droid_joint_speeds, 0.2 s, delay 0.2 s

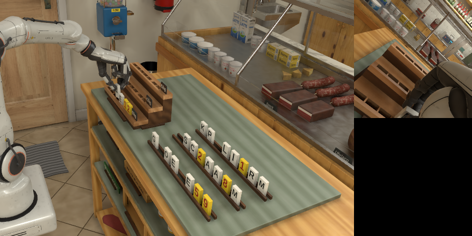R joints -45 -4 112 -64 57 52, 533 292 111, 18 -11 -98, 98 3 18, 7, tips 21 50 176, 34 78 178, 10 79 177, -15 61 79, -31 60 72. Torso joints 345. Base. Camera 86 -1033 784, 42 75 -51, 89 -45 6

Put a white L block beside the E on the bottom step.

[0.01, 0.01, 0.03, -0.02, -0.04, 0.05, 1.00, 0.000, 0.000, 0.000, 0.000, 0.000, 0.000, 0.000, 0.000, 0.000, 0.000, 0.000, 0.000, 0.000, 0.000, 0.000, 0.000, 0.000, 0.000, 0.00]
